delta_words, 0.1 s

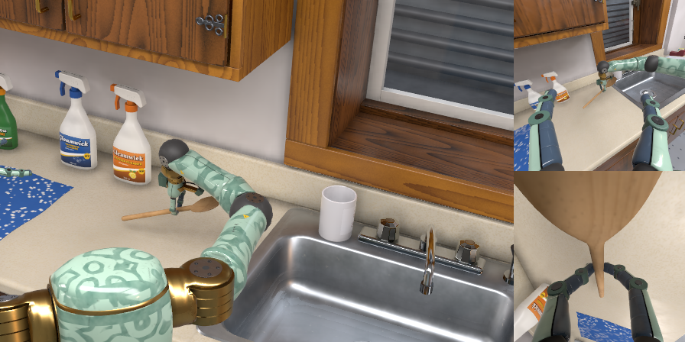R -122 1040 1679, 4 96 26, -31 26 -92, 6, tips 0 -9 96, 0 7 96. L -406 773 1402, 75 10 66, 63 24 -74, 83, tips 0 50 96, 0 -49 97. Camera 1163, 3 48 87, 100 -6 0

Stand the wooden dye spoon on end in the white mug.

R right 54 up 26 away 12 tipaway 2 ccw 1 tipright 9 close 6t500512494i500481490 L right 0
